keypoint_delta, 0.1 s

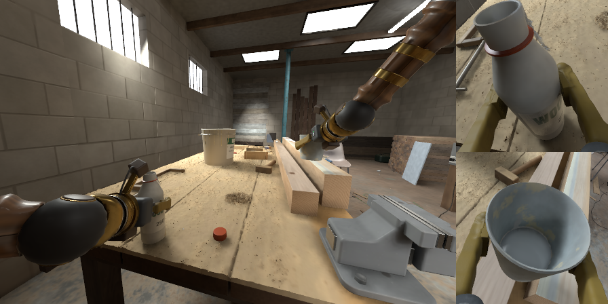R 306 64 568, 5 44 90, 100 0 -6, 86. L -186 189 365, 0 34 94, 100 0 0, 54. Camera 278, 0 16 99, 100 -1 0

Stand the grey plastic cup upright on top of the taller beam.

R538511525532501507520499485 L500500500496499500505499500
